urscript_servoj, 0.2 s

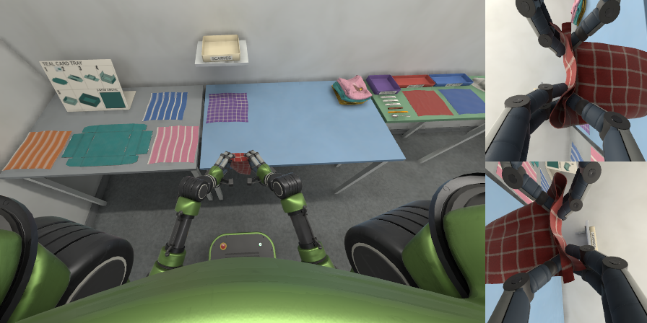R joints -17 -24 132 13 -68 -11, 467 -45 998, 85 50 -15, 17 0 99, 0, tips 0 -5 144, 12 7 146, -12 8 146. L joints -18 -23 130 13 -67 -12, 469 32 992, 84 -53 -14, -17 0 -99, 0, tips 0 6 143, 12 -6 145, -12 -8 145. Torso joints 646. Base. Camera 96 -3 1634, 48 -2 -88, -4 -100 0
servoj([-0.2966, -0.4257, 2.3077, 0.2295, -1.1858, -0.1994]) # right
rq_move(255) # right
set_thumb([0.000, -0.005, 0.144]) # right
set_index([0.012, 0.007, 0.146]) # right
set_middle([-0.012, 0.008, 0.146]) # right
servoj([-0.3220, -0.4082, 2.2768, 0.2325, -1.1714, -0.2064]) # left
rq_move(255) # left
set_thumb([0.000, 0.006, 0.143]) # left
set_index([0.012, -0.006, 0.145]) # left
set_middle([-0.012, -0.008, 0.145]) # left
set_torso([0.646])
set_base([0.000, 0.000, 0.0000])

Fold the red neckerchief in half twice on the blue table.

servoj([-0.3124, -0.4531, 2.3274, 0.2169, -1.1634, -0.1897]) # right
rq_move(254) # right
set_thumb([0.000, 0.000, 0.142]) # right
set_index([0.012, 0.002, 0.144]) # right
set_middle([-0.012, 0.003, 0.144]) # right
servoj([-0.3342, -0.4361, 2.2961, 0.2233, -1.1495, -0.2000]) # left
set_thumb([0.000, -0.008, 0.136]) # left
set_index([0.012, 0.005, 0.140]) # left
set_middle([-0.012, 0.004, 0.140]) # left
set_base([0.000, 0.000, -0.0002])
